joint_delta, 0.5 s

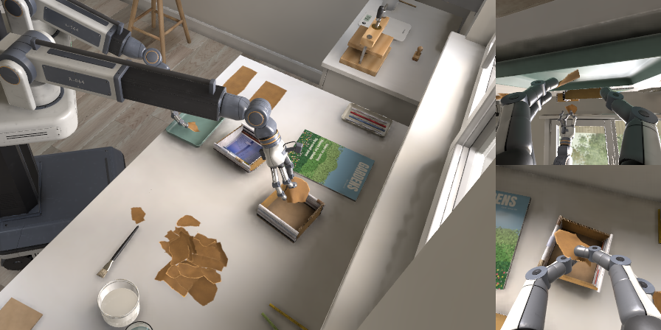R joints 31 92 254 -13 -57 96, 724 -625 870, 39 -45 -80, -58 -80 16, 15, tips 0 -7 145, 12 2 141, -12 49 147. L joints -30 73 22 48 -29 -155, 530 -208 778, 47 -68 -57, 85 51 9, 68, tips 0 42 146, 12 -38 147, -12 -49 147. Torso joints 538. Camera 252 -1340 1881, 27 60 -75, 95 -28 12

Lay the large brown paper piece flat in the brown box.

R499499501495500504485t500503498i500496498m500500500 L519545484463455538501t500500500i500500500m500500500
